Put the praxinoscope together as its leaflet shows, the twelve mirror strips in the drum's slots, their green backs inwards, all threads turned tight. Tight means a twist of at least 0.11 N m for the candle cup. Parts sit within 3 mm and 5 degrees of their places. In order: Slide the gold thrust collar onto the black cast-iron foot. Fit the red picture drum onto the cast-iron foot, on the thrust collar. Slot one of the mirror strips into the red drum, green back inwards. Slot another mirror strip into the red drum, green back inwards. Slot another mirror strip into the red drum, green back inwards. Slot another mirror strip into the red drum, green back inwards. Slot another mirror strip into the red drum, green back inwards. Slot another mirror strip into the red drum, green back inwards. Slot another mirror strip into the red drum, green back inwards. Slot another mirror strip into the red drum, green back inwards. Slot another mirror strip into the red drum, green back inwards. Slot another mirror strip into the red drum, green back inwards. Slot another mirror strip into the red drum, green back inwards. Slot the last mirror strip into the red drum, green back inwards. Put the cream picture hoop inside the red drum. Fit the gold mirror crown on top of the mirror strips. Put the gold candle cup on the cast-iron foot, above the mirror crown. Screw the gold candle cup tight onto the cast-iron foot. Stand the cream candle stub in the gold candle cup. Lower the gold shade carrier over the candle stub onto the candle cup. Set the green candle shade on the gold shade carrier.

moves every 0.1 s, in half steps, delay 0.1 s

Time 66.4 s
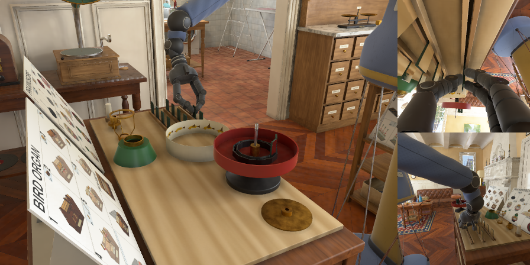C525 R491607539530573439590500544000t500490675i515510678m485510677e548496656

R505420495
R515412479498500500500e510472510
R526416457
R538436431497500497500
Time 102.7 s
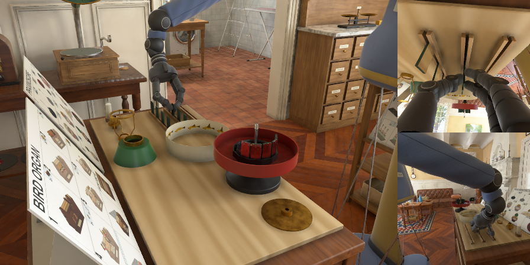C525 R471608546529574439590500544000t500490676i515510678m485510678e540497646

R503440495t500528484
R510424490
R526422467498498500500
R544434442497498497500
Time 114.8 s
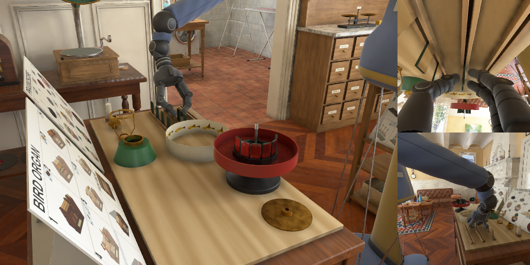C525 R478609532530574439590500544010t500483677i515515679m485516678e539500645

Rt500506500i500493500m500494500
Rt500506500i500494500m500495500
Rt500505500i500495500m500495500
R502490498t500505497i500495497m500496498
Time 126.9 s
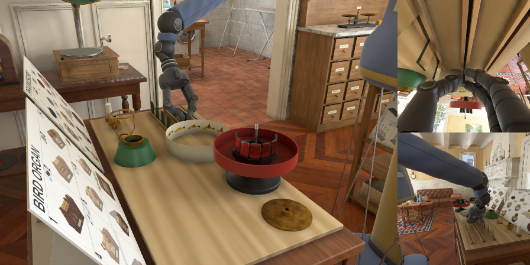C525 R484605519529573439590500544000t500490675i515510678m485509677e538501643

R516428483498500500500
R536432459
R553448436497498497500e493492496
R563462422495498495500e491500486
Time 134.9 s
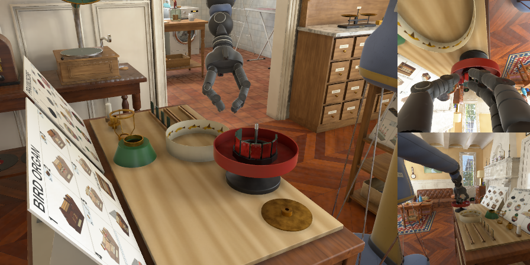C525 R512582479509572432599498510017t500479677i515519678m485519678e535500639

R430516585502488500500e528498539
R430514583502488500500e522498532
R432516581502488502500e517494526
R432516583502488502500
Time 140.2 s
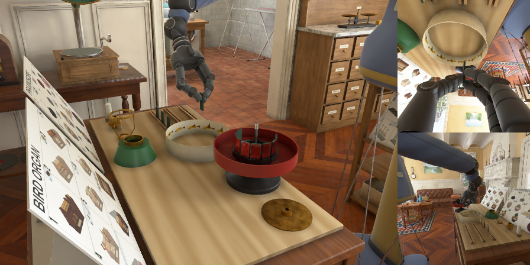C525 R504582490534566433590499544000t500490676i515510678m485509677e536499641

R577488415495500497500
R577490415495500497500
R575488412495500497500e477516464
R575488414495500497500
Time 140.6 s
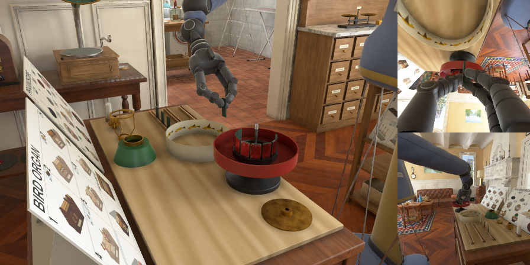C525 R518580474535563431590498544000t500490676i515510678m485509678e532503634

R575488414
R577490415495500497500
R577488415e476522452
R569498423497500497500e477522450
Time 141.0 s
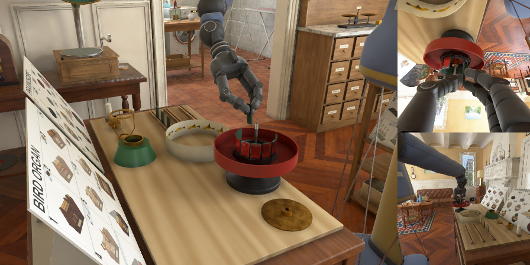C525 R534578456536561429590498544000t500490676i515510678m485509678e526507623

R560514434496498499500e480528452
R541526456496500499500e489528469
R519532480
R505526497
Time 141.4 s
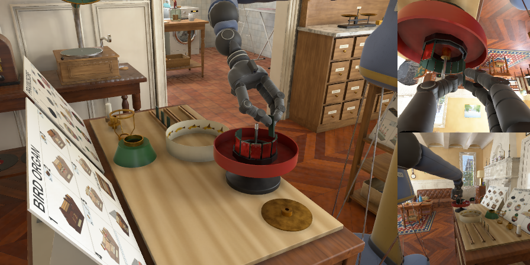C525 R543583446537559429589498545000t500490676i515510678m485509678e523512616

hold
hold
R502498498
hold
hold
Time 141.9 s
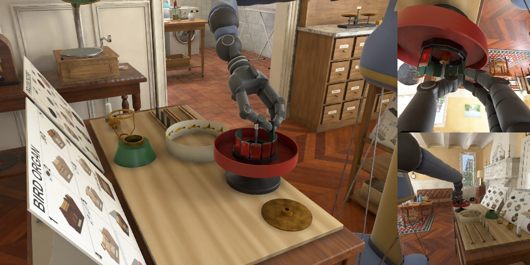C525 R543585446537559428590498544000t500490676i515510678m485509678e523513616

hold
R502504498500496502500
R505512495499494504500
R506512493
R504510493500498502500
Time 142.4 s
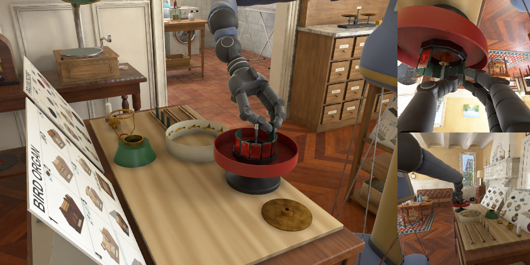C525 R543587446538559429588499547000t500490676i515510678m485509678e523514614

R503508497
R502508498
R502504500
R502500502
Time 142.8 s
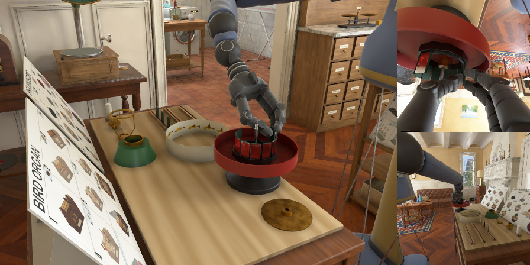C525 R543589445538559429588500547000t500490675i515510678m485509677e523515614

R501498504502496500500
R500496502504492501500
R501496494513490505500
R504498491521492509500
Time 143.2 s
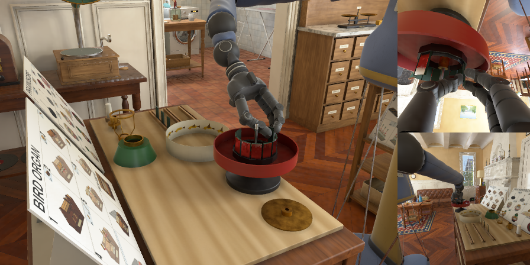C525 R543589446541561432586499551000t500490675i515510678m485509678e521512610

R507500489522494511500
R508502492520498511500t500527484i500476488
R508502492513506507500
R508502492503514503500e498498498
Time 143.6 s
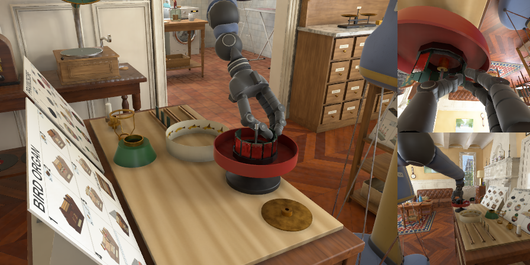C525 R543590445537573442585498553000t500490675i515510678m485509678e518506602

R509502490500526500500
R511500488500536500500
R512498484500542500500
R512496482500542502500
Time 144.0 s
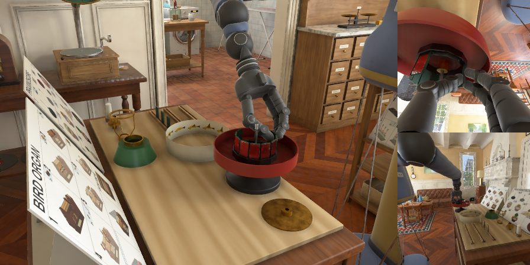C525 R544591442525573437594497533000t500490675i515510678m485509678e519509604

R511498480500542502500
R510498482500540500500e498514491
R507498485498532500500e498506489
R505498489500524502500e496504491
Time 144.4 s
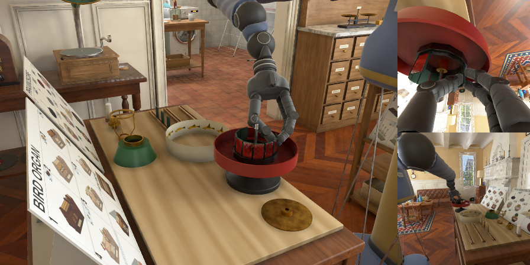C525 R546591438505573432600497504000t500490675i515510678m485509678e518511601

R503498495500514502500
hold
hold
hold
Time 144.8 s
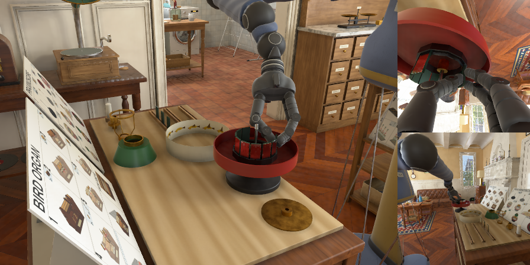C525 R545591438498573432600498496000t500490675i515510678m485509678e518512600

hold
Rt500514494i500487495m500488495
Rt500500501i500499500m500499500
Rt500499500i500501500m500501500
Rt500498499i500503499m500503499
Rt500497499i500503499m500503499
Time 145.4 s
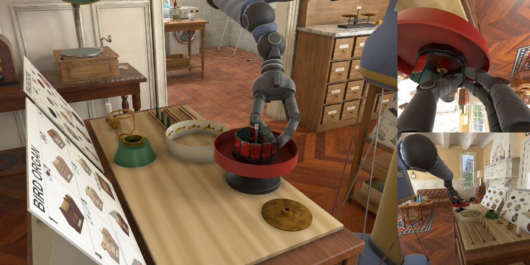C525 R545591438498573432600498496002t500487676i515512678m485512678e518511600

Rt500493500i500506500m500507500
Rt500493500
Rt500495501
Ri500502500m500502500
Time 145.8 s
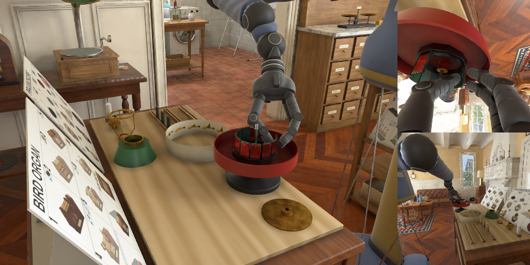C525 R546591438498573432600498496015t500480676i515518678m485518678e518512600

hold
R504490499
R504476499
R502456498
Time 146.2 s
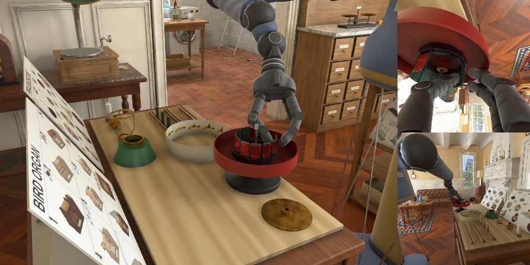C525 R546589438498573432600498496017t500480677i515519678m485519678e518510600

R500434502
R483432519500496500500e509454533
R461450546500492500500e521460570
R441474569500490500500
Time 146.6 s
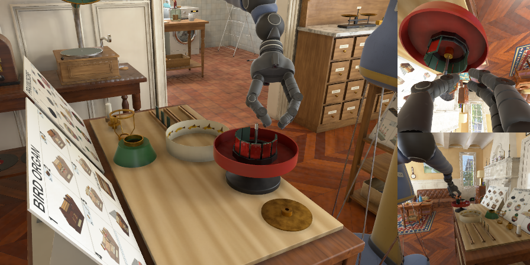C525 R541576443500573431600499498017t500480677i515519678m485519678e519501607

R433498579500490500500
R429508578500488500500
R431514577502488500500e540502579
R431512577502488500500e537496572
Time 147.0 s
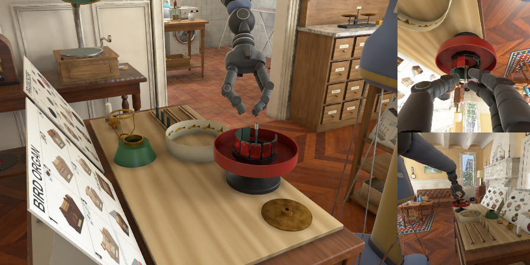C525 R524577462506573432600499508017t500480677i515519678m485519678e527502626

R433512577500488500500e536500566
R432516581500490500500e534506559
R429508580502490502500e532494550
R433514579502488502500e526494539
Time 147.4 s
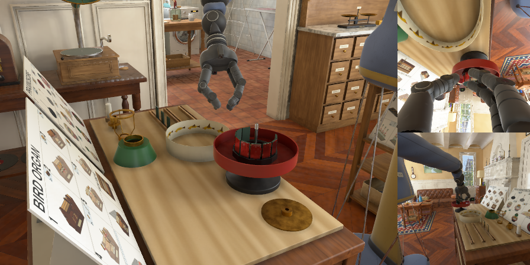C525 R511581477511573432599499515017t500480677i515519678m485519678e535501638

R433512577502488500500e522498532
R431508577500490500500e516492528
R433516579502490500500e516498520
R431508579502488502500e509492512
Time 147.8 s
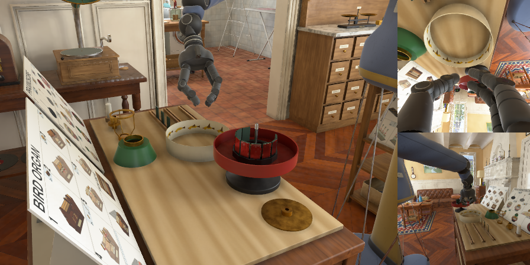C525 R494584497517573434597499525017t500480677i515519678m485519678e539499645

R433512577502488502500e503494507
R433512577502490500500e500490500
R433512577502490500500
R431510577502488502500
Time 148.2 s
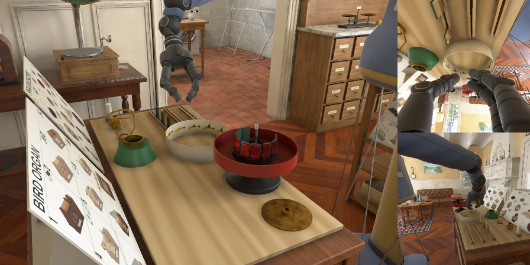C525 R479587514523573435594500533017t500480677i515519678m485519678e540498646

R431510577502488502500
R433512577502490500500
R433512577502490500500e476482462
R439522568502490502500
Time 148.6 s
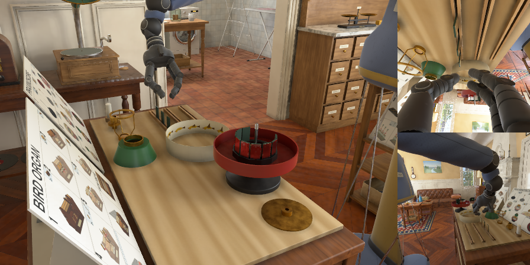C525 R466590530527573437592500540017t500480677i515519678m485519678e537495641

R448540556502492502500
R467558536502494500500
R486566515
R500564502
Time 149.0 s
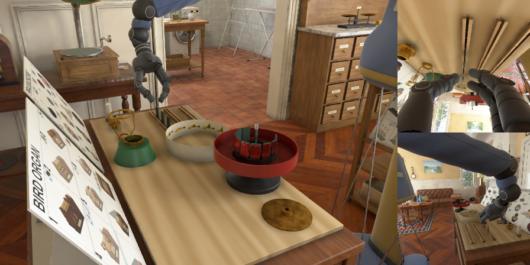C525 R457602539530573438590500544017t500480677i515519678m485519678e532497634

R502546498
R502526498502500502500
R503508497
hold
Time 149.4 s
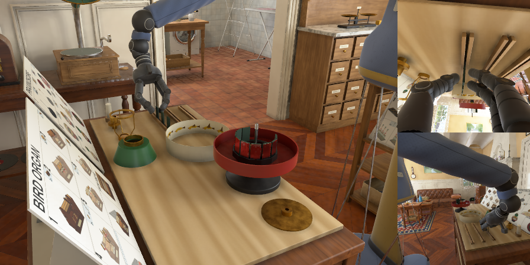C525 R457609539530573439590501544017t500480677i515519678m485519678e531501633

hold
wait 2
Rt500505500i500496500m500495500
hold
Rt500505500i500495500m500495500
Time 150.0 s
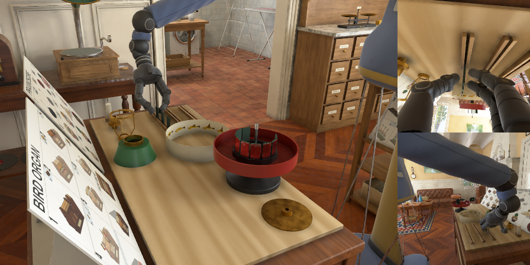C525 R457609538529573439590501544010t500483677i515516678m485515678e531501633

Rt500505500i500495500m500495500
Rt500505500i500495500m500495500
Rt500505500i500495500m500495500
Rt500501500i500498500m500498500
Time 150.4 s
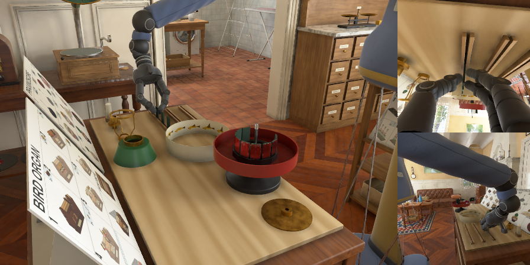C525 R457609538529573439590501544001t500488677i515512678m485511679e531501633

Rt500511494i500492496m500492496
Rt500522488i500484492m500483492
Rt500530482i500477488m500477488
R502490498
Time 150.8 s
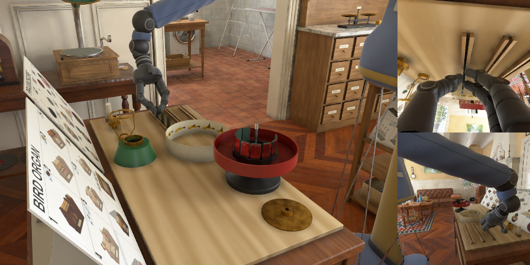C525 R457609538529573439590501544000t500490676i515511677m485510678e531501633

R502476498
R504454499t500528484
R505430497
R518418484
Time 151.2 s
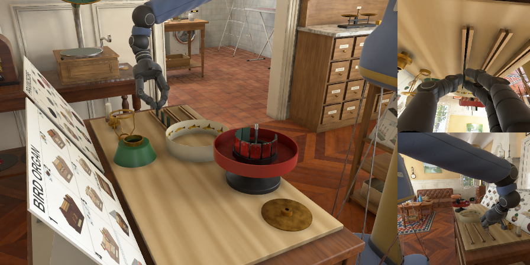C525 R457600538529573439590501544000t500490676i515510677m485510678e532497635

R537424461498500498500
R556442441e509486514
R567460429497498497500
R573474424495498497500
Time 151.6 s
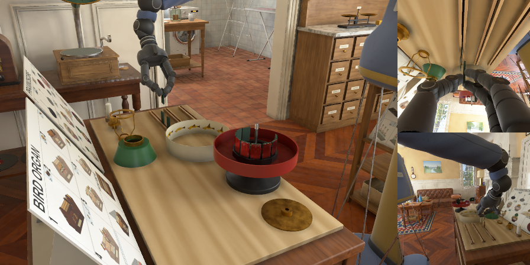C525 R470587525530572438590500544000t500490676i515510677m485510678e536493640

R573482422495500497500
R573482420495500497500
R575482421495498495500
R575482421495498497500e497512495
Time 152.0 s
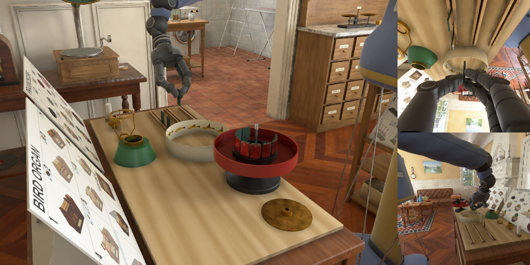C525 R483584510532570436590500544000t500490676i515510677m485510678e537497641

R573484422495500497500
R573484422495500497500
R575484421495500497500
R573482420495500497500
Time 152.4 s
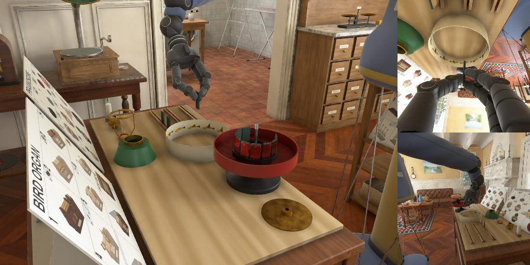C525 R499581494533568434590499545000t500490676i515510677m485510678e535499640

R573484420495500497500e490518481
R575484423495500497500e484512480
R575482423495500497500e485512476
R573480420495500497500
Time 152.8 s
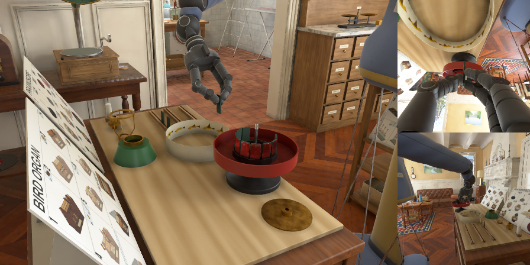C525 R515578477535565432589498545000t500490676i515510677m485510678e532502635

R573484420495500497500
R573486422495500497500
R573482422495500497500
R575486423495500497500t500527484m500477488e477514456
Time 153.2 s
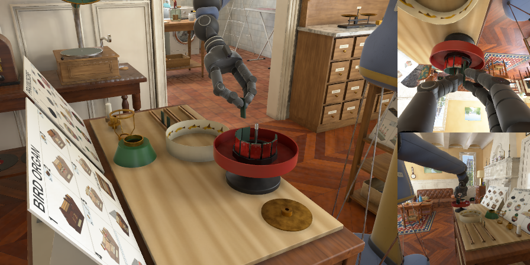C525 R530575460537562430589498545000t500490676i515510677m485510678e527506626

R573492424494500499500
R559512438
R537540461496500499500
R518554484
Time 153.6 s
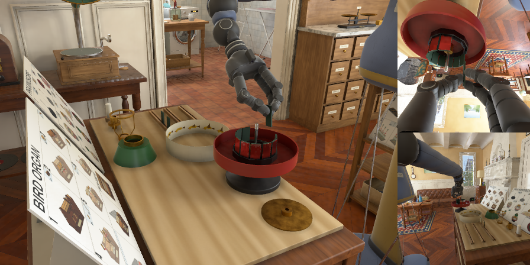C525 R542578447537560429589498545000t500490676i515510677m485510677e523511617

R507546495
R502528498500500500500
hold
hold
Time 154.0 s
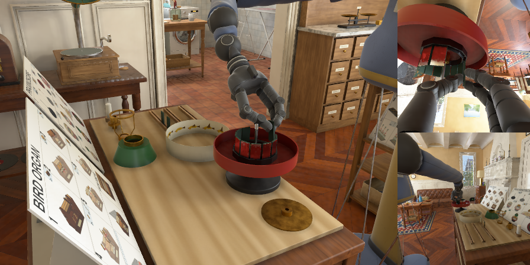C525 R543585446538559429589498545000t500490676i515510677m485510677e523515615

R502498500
hold
hold
R502498498
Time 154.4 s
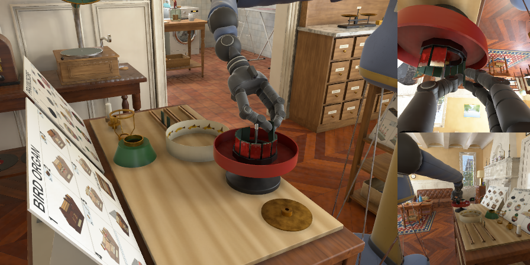C525 R543585446538559429589498545000t500490676i515510677m485510677e523515616

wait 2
R505504497
R505512495498502502500
R506512493
R505510495
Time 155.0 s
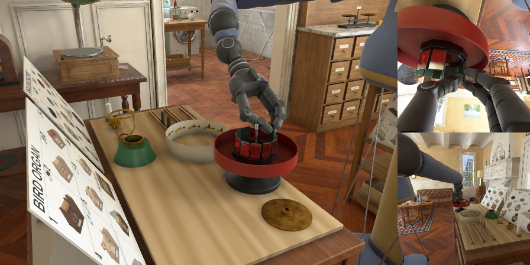C525 R543587445537559428590499545000t500490676i515510677m485510677e524517615

R503506495
R503506497
R502502500
R501500504
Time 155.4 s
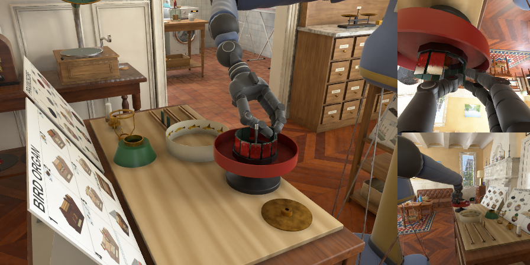C525 R543589445537559428590499545000t500490676i515510677m485510677e524518615

R499498504502496500500e500488502
R500498502505492503500
R501496494513490507500
R506498491521492509500
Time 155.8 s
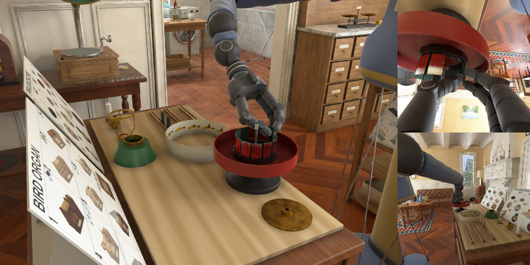C525 R543589446539564433587499549000t500490676i515510677m485510677e522514612

R507500489523494509500
R507502489519498508500
R506502491511506507500
R508502494505514503500
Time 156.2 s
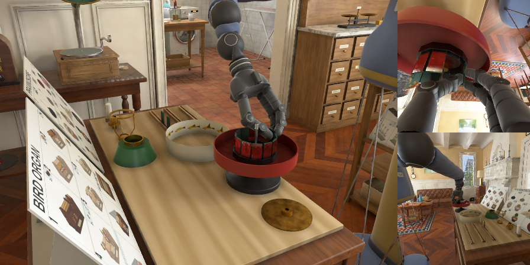C525 R543590444535572440587498549000t500490675i515510677m485509677e518508603

R510500490502526500500
R513498487500536500500
R514498483500540502500e505518513
R512498482500542502500e503514507
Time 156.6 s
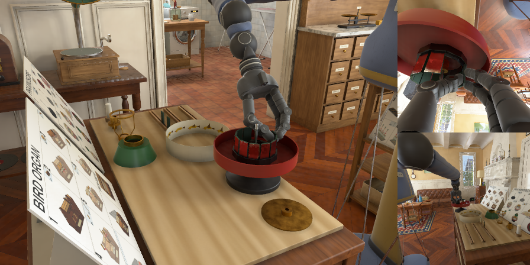C525 R545591442520573435596498527000t500490675i515510677m485510677e519511605

R510498482500542500500e501518496
R508498481500540500500e496514489
R507500485500532502500e497514487
R505498489500524502500e495508493
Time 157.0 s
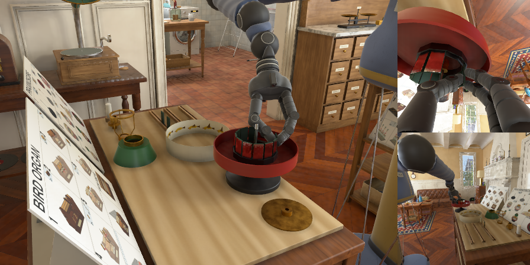C525 R545591438499573432600498497000t500490675i515510677m485510677e518514602

R503498495500514500500e499504496
hold
hold
Rt500526485i500477488m500476487
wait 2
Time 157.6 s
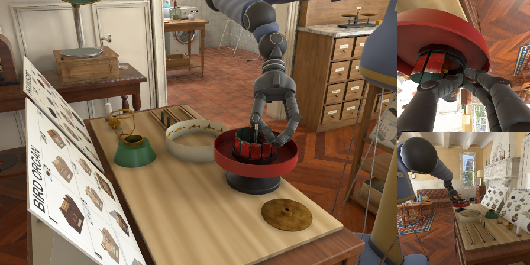C525 R545591438497573432600498493000t500490676i515510677m485509677e518514600

Rt500514494i500488495m500488495
Rt500501500i500500501m500500501
Rt500499500i500501500m500501500
Rt500498499i500503499m500502499
Rt500497499i500503499m500503499
Rt500493500i500506500m500507500
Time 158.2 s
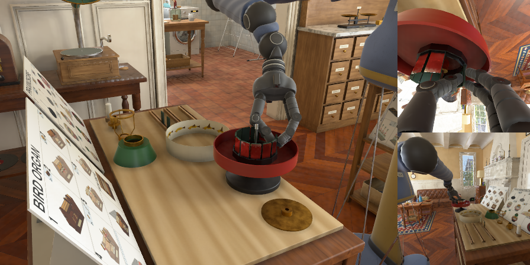C525 R545591438497573432600498493003t500487676i515513677m485512678e518514600

Rt500493500
Rt500495501
hold
hold
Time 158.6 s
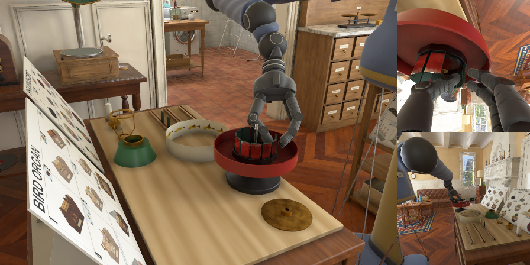C525 R545591438497573432600498493016t500480677i515518678m485518678e518514600

R502490498
R502478498
R502456498
R502434500e498458510
R486432517500496500500e507454530
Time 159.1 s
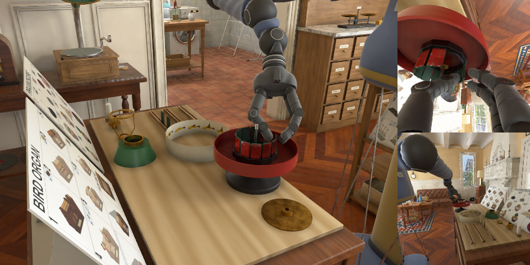C525 R545584438497573431600498493016t500480677i515518678m485519678e517508601

R461450545500492500500e521468570
R440476566500488502500e533484591
R432496575500486502500e537494599
R429512576500486500500
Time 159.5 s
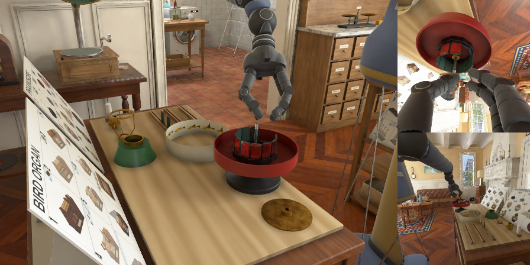C525 R536576448500573431600499499016t500480677i515519678m485519678e523503617

R428512574500486500500
R430514574502488500500
R432514575502488500500e532496558
R431514577500486500500e531492554
